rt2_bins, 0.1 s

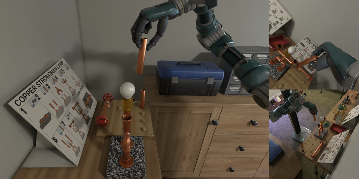R 507 -246 1217, 32 -8 -94, 94 17 30, 15, tips 15 29 124, 20 60 125, 4 59 125, -10 40 66, -21 39 60. Base. Camera 592 259 1327, -11 -88 -46, -99 11 3

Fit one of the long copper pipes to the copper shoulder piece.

0 134 145 132 128 128 129 254 128 128 128 128 128 128 128 128 128 128 128 128 128 128 128 128 128 128
